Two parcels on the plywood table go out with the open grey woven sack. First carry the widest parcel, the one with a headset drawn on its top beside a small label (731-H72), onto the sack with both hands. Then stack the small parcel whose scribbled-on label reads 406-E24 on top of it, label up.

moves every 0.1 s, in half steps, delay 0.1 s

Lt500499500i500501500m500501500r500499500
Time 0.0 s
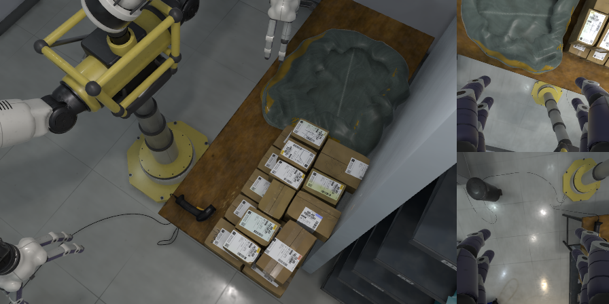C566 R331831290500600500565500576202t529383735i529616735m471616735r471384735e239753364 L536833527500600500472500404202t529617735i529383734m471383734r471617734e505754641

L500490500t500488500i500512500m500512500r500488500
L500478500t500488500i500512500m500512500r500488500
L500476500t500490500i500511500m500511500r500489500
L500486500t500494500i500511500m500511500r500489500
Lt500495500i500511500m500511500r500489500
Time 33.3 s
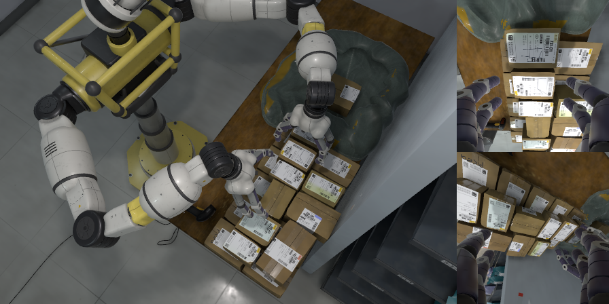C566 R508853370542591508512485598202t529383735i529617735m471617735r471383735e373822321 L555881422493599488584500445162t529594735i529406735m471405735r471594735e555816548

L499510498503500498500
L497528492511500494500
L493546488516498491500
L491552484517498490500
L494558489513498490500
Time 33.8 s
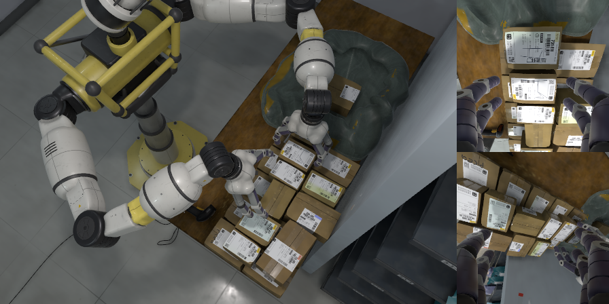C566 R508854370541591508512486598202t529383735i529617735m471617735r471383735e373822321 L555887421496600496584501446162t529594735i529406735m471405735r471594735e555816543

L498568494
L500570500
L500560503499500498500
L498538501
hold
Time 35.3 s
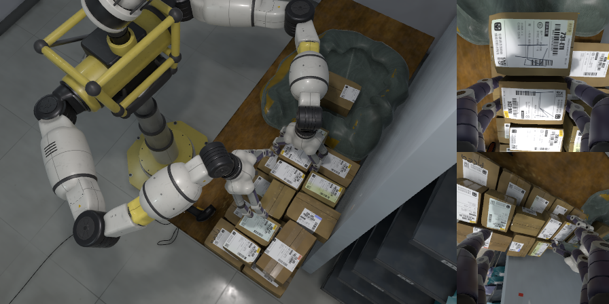C566 R508853370541591508512486598202t529383735i529617735m471617735r471383735e373822321 L554904420500600500584500446142t529586735i529419735m471418734r471586735e554823538

Lt500484501i500526500m500528500r500470500
L500492500t500483500i500528499m500530499r500468499
L500478500
L500454500m500527499
L500430500r500470500
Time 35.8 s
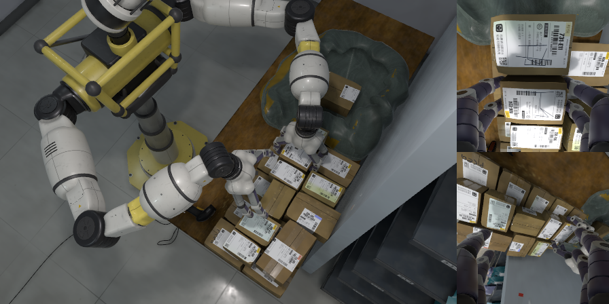C566 R508854370541591508512486598202t529383735i529617735m471617735r471383735e373822321 L554901420500600500584500446135t529583735i529422735m471422735r471583734e554822538

L501412502
L506402508
L518406527
L533426555e505462544
L545450577e510476570
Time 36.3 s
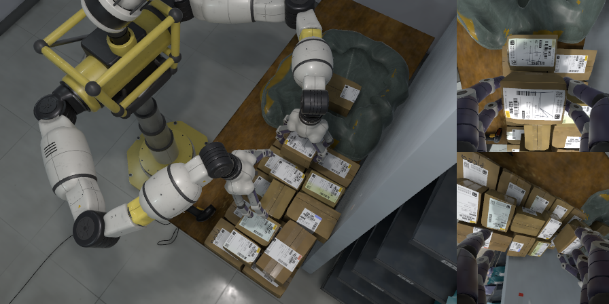C566 R508853370542591508512485598202t529383735i529617735m471617735r471383735e373822321 L557879424501600500584499446134t529582735i529423735m471423735r471582735e553813540

L553466588501498502500e511488579
L556480593e511500582
L555486591501498502500e508502581
L557492597e505500584
L556494595
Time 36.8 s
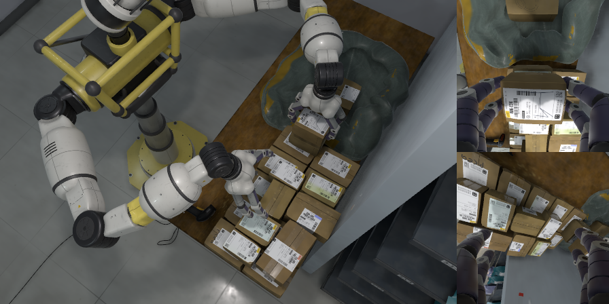C566 R508854370542590508512485598202t529383735i529617735m471617735r471383735e373822321 L570872446500600499585499447133t529582735i529423735m471423735r471582735e556810560

L556498593503498500500
L555498591
L555502594503498500500
L556504595
L556508595503496500500
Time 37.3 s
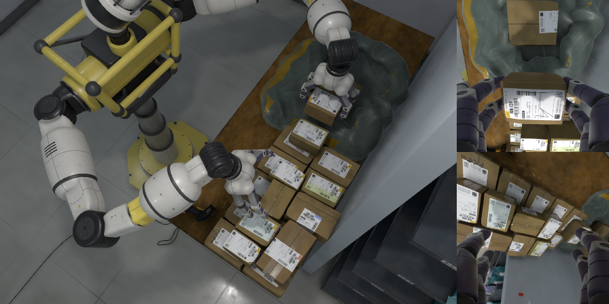C566 R508853370542590508512485598202t529383735i529617735m471617735r471383735e373822321 L585872471500600499585500448133t529582735i529423735m471423735r471582735e556812581

L555510591
L555514591e487506567
L554518589e486508565
L554524592502498499500e485512566
L554530589e484514562
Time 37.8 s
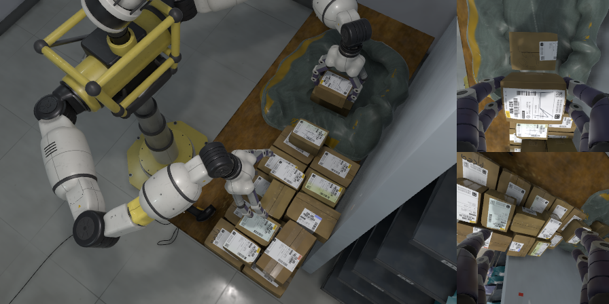C566 R508853370542590508512485598202t529383735i529617735m471617735r471383735e373822321 L599876494500600500586500449133t529582735i529423735m471423735r471582735e554815599

R500500500 L549544583
L547558577
L537566563
L529564549
L517548530
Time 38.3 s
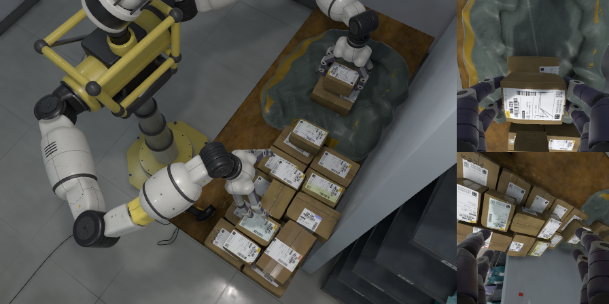C566 R508853370542591508512486598202t529383735i529617735m471617735r471383735e373822321 L611890514499600500586501449133t529582735i529423735m471423735r471582735e550820612

L507522512
hold
hold
hold
hold
